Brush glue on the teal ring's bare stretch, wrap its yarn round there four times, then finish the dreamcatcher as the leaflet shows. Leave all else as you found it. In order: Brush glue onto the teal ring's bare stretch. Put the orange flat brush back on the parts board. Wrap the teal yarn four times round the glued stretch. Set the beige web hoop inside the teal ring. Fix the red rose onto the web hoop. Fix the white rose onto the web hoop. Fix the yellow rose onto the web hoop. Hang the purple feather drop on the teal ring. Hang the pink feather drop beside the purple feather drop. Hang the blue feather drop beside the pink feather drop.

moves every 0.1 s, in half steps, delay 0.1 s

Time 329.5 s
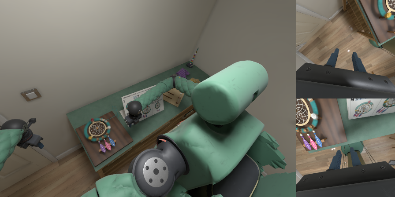C550 R506726369500600500579500561028e591688461 L375717320500600500598500481042e407624202

done
